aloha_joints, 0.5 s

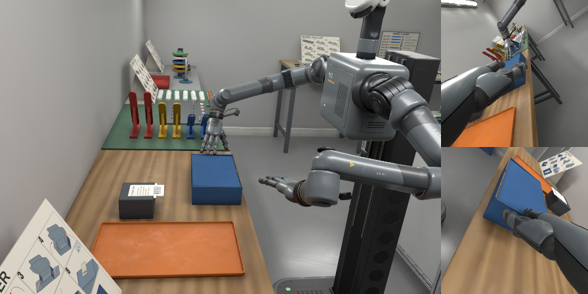R joints 13 71 -27 100 102 -58 -64, 494 -335 56, 3 -1 -100, 29 96 0, 48, tips 72 87 86, 34 146 93, 6 157 97, -22 148 93. L joints -29 56 21 124 112 -74 -70, 357 314 139, 9 -30 -95, -24 92 -31, 47, tips 72 -87 86, 34 -146 93, 6 -156 98, -22 -147 93. Torso joints 704. Base. Camera 665 1212 693, -12 -92 -37, -99 10 5
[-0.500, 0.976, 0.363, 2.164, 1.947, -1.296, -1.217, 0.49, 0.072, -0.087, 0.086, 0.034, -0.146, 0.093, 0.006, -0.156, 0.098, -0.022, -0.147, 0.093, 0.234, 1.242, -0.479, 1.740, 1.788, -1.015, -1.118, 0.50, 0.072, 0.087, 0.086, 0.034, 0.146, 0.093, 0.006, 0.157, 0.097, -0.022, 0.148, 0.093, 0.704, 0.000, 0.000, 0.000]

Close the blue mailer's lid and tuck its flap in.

[-0.505, 0.979, 0.370, 2.166, 1.953, -1.297, -1.217, 0.49, 0.072, -0.087, 0.086, 0.034, -0.145, 0.093, 0.006, -0.156, 0.097, -0.023, -0.147, 0.093, 0.256, 1.262, -0.521, 1.749, 1.761, -1.004, -1.076, 0.42, 0.071, 0.087, 0.086, 0.034, 0.146, 0.092, 0.006, 0.143, 0.113, -0.022, 0.147, 0.093, 0.740, 0.000, 0.000, 0.000]
